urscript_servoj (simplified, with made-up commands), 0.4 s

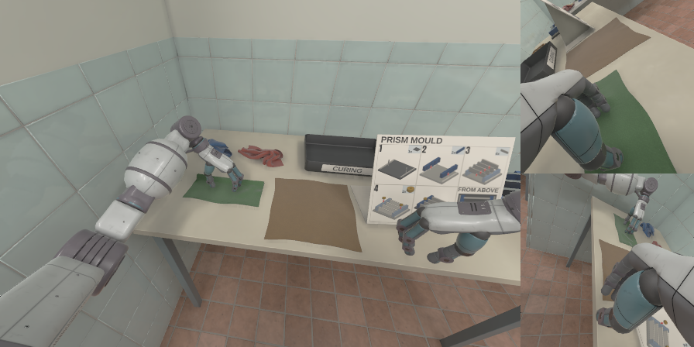R joints 142 92 -122 130 105 -54 -32, 483 -330 161, 0 1 -100, 44 90 1, 24, tips 22 36 153, 30 80 154, 6 81 155. L joints 70 27 -25 73 75 -98 -70, 788 212 26, -1 0 -100, 6 100 0, 69, tips 21 -13 153, 30 -103 154, 6 -103 154. Torso joints 460. Base. Head 6 40. Camera 211 8 588, 76 7 -64, 10 -100 0
right: servoj([2.4782, 1.6117, -2.1310, 2.2748, 1.8325, -0.9390, -0.5617])
right: rq_move(203)
right: set_thumb([0.022, 0.036, 0.153])
right: set_index([0.030, 0.080, 0.154])
right: set_middle([0.006, 0.081, 0.155])
left: servoj([1.2277, 0.4632, -0.4400, 1.2827, 1.3030, -1.7156, -1.2250])
left: rq_move(107)
left: set_thumb([0.021, -0.013, 0.153])
left: set_index([0.030, -0.103, 0.154])
left: set_middle([0.006, -0.103, 0.154])
set_torso([0.460])
set_base([0.000, 0.000, 0.0000])
set_head([0.0978, 0.6994])

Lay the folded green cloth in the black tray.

right: servoj([2.4780, 1.6106, -2.1313, 2.2741, 1.8327, -0.9386, -0.5615])
left: servoj([1.2223, 0.4612, -0.4422, 1.2736, 1.2990, -1.7072, -1.2355])
left: rq_move(106)
